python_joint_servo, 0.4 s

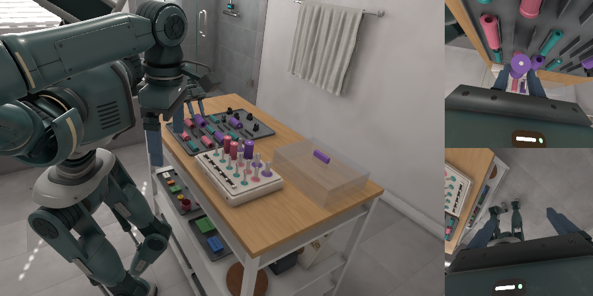R joints 147 52 -115 112 -51 98 -125, 349 -227 379, 0 0 -100, 0 -100 0, 110. L joints 108 133 -115 116 112 -70 105, 233 455 102, 40 -49 -77, 79 61 3, 36. Torso joints 408. Base. Camera 518 -667 662, -12 84 -53, 98 18 5
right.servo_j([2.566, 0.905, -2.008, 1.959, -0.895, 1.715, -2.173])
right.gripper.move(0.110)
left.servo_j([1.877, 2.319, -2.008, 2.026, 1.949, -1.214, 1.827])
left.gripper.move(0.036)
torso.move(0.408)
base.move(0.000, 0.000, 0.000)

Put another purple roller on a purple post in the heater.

right.servo_j([2.567, 0.904, -2.007, 1.956, -0.894, 1.717, -2.174])
left.servo_j([1.800, 2.098, -1.830, 2.240, 1.743, -1.237, 2.198])
left.gripper.move(0.001)
torso.move(0.407)
